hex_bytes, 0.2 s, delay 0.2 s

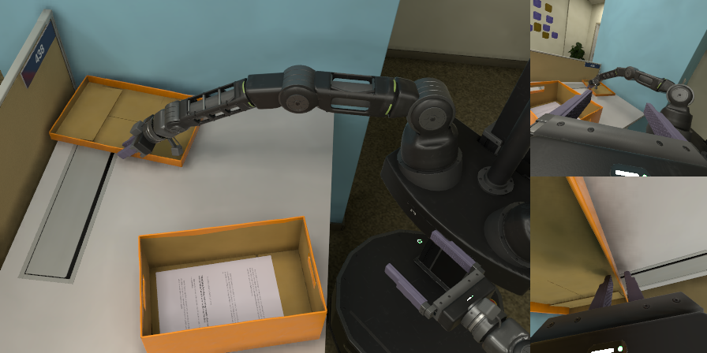R -375 1238 1031, -67 72 16, -24 0 -97, 26. L 314 922 519, -57 7 82, 81 -7 58, 110. Camera 1264, 2 80 61, 100 -3 0

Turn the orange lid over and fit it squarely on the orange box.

800800800800800800FFF800800800800800800000
